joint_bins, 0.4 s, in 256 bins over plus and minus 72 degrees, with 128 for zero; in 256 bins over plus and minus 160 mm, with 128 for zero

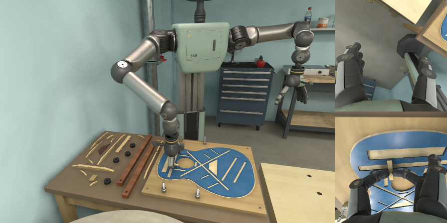R joints 70 42 -103 89 -66 -9 -24, 463 -250 40, -11 3 -99, -93 35 12, 4, tips 0 -12 129, 23 86 142, 0 9 131, -23 86 142. L joints 133 81 -137 127 -84 3 -137, 371 414 276, -1 1 -100, 0 -100 -1, 126, tips 0 76 145, 23 -74 147, 0 -74 147, -23 -74 147. Torso joints 929. Base. Camera 1226 -391 670, -90 15 -41, 17 98 -3

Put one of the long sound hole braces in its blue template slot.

129 117 130 112 126 133 130 0 128 128 128 128 128 128 128 128 128 128 128 128 128 128 128 128 128 128 128 255 128 128 128 128 128 128 128 128 128 128 128 128 128 128 128 128
